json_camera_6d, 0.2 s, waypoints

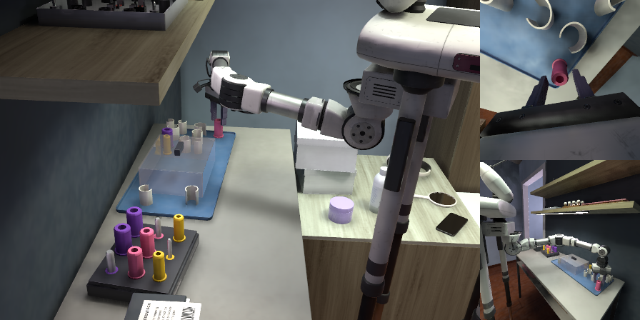R -79 -150 1802, -3 88 47, -63 -38 68, 48. Base. Camera 1555, 3 -89 -46
{"arm": {"position": [-0.079, -0.150, 1.802], "rotation": [-0.778, 0.269, -0.568, -0.627, -0.382, 0.678], "gripper": 0.048}, "base": [0.000, 0.000, 0.000]}

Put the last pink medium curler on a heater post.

{"arm": {"position": [-0.079, -0.136, 1.809], "rotation": [-0.778, 0.269, -0.568, -0.627, -0.384, 0.678], "gripper": 0.023}, "base": [0.000, 0.000, 0.000]}
